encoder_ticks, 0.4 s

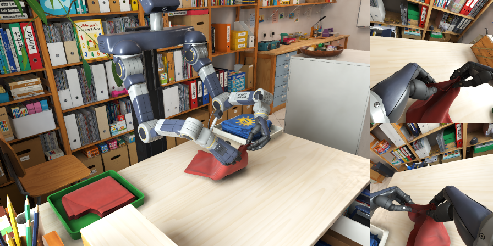R joints 8 34 -3 72 45 -80 29, 586 -77 168, -19 82 -53, 93 -3 -38, 0, tips 14 40 125, 20 52 126, 6 52 128, -13 47 122, -28 49 110. L joints 4 40 -17 67 44 -76 35, 590 1 166, -28 -73 -62, -93 3 38, 0, tips 15 -38 125, 22 -51 126, 2 -47 126, -13 -47 122, -27 -49 110. Torso joints 594. Base. Camera 1190 -886 717, -69 62 -38, 68 73 -5
2134,2430,2009,2867,2556,1137,2373,0,14,40,125,20,52,126,6,52,128,-13,47,122,-28,49,110,2098,2499,1855,2814,2546,1188,2448,0,15,-38,125,22,-51,126,2,-47,126,-13,-47,122,-27,-49,110,594,0,0,2048

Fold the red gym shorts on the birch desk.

2133,2431,2009,2861,2556,1139,2370,0,19,74,108,20,33,117,5,38,120,-13,47,122,-28,49,110,2098,2500,1855,2808,2548,1192,2444,0,19,-72,108,19,-31,117,5,-38,121,-13,-47,122,-27,-49,110,594,0,0,2048
